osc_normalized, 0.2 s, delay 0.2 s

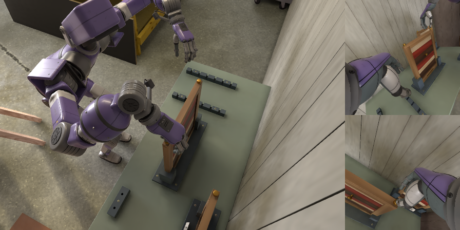R 600 -316 1117, 0 0 -100, 99 -11 0, 28, tips 15 25 124, 21 68 125, 3 68 125, -12 69 122. L 496 120 1043, 11 -37 -92, -79 53 -31, 58, tips 15 -10 124, 21 -84 126, 4 -84 126, -13 -84 122. Base. Camera 713 -639 1818, -17 50 -85, 95 32 0

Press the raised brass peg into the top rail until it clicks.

[0.001, 0.001, -0.009, 0.000, 0.000, 0.000, 0.41, 0.004, 0.000, 0.007, 0.000, 0.000, 0.000, 0.000, 0.000, 0.000, 0.000, 0.000, 0.000, 0.000, 0.000, 0.000, 0.000, 0.000, 0.000, -0.22, 0.000, 0.000, 0.000, 0.000, 0.000, 0.000, 0.000, 0.000, 0.000, 0.000, 0.000, 0.000, 0.000, 0.000, 0.000]
